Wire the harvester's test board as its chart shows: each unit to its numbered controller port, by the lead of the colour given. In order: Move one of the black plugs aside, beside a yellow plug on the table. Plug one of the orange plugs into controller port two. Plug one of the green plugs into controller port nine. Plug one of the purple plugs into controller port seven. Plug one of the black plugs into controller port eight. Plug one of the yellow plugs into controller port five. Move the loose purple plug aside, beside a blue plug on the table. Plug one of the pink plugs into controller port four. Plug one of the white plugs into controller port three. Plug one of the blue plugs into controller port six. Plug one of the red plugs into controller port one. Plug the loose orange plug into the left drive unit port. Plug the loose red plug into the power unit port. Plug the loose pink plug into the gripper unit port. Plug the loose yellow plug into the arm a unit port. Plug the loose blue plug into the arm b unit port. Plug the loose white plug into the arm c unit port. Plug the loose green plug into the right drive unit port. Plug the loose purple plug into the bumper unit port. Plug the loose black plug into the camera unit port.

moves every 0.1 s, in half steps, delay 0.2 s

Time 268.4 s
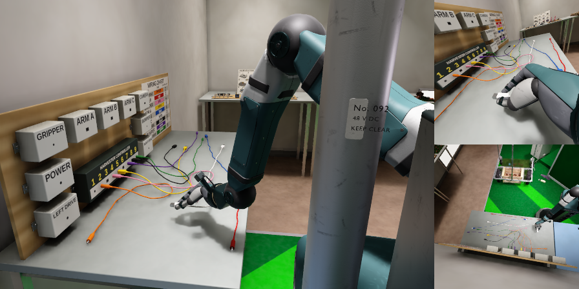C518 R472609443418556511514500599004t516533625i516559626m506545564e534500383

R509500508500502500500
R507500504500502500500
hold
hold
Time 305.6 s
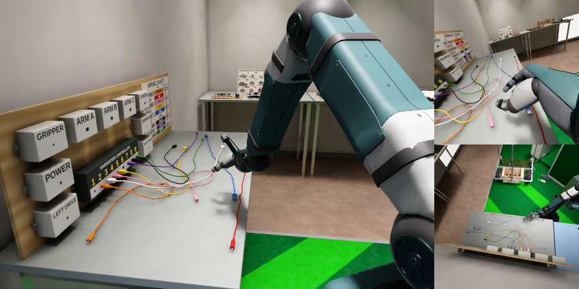C518 R497592470427556540548500588013t515527625i515566625m507544574e540494375

B500500530
R500500500 B500500524
B500500519
R502498501 B500500513
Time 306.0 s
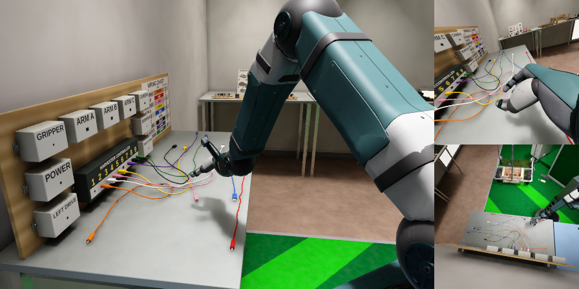C518 R482592462424556533539500592013t515527625i515566625m507544574e534494371

R502498501 B500500507
B499500502
B497500502
B493500505
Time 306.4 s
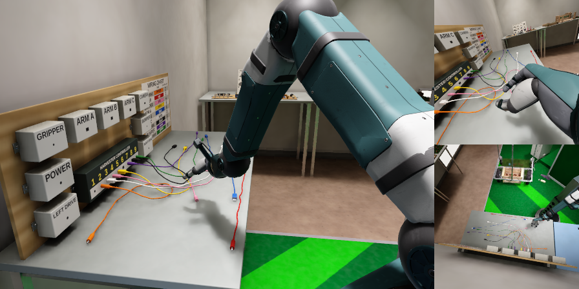C518 R477591459423556530536500593013t515527625i515566625m507544574e532494369

B489500508
B486500511
B482500514
B479500517
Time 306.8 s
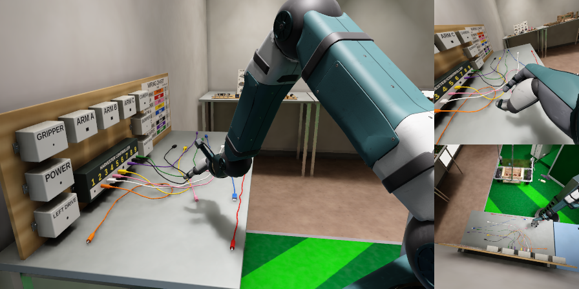C518 R478591459422556529535500594013t515527625i515566625m507544574e534494370

B475500520
B472500523
B468500526
R500500500 B465499529
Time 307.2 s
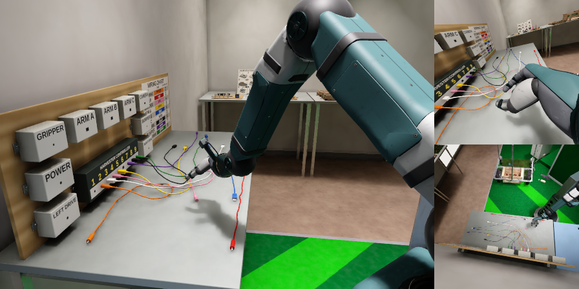C518 R479591458421556525530500595013t515527625i515566625m507544574e539494372

B462499532
B459499533
R500500500 B455499534
B452499538
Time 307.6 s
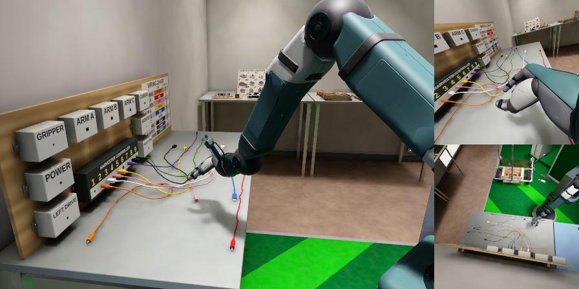C518 R480591457419556518521500598013t515527625i515566625m507544574e548494376

B450498540
B447498543
R498500499 B444498543
B442498545
